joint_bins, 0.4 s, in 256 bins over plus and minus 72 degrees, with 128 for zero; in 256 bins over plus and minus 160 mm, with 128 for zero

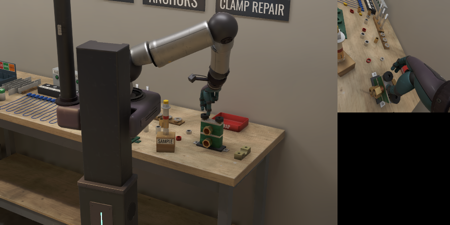R joints 75 67 53 104 139 -18 138, 492 -171 165, -2 0 -100, 86 51 -2, 46, tips 15 16 125, 24 77 125, 6 78 125, -10 41 66, -21 40 59. Torso joints 843. Base. Camera -1503 -717 969, 88 31 -37, 34 -94 0

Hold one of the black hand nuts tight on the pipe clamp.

118 148 146 90 128 54 53 122 128 128 128 128 128 128 128 128 128 128 128 128 128 128 128 128 128 128 128
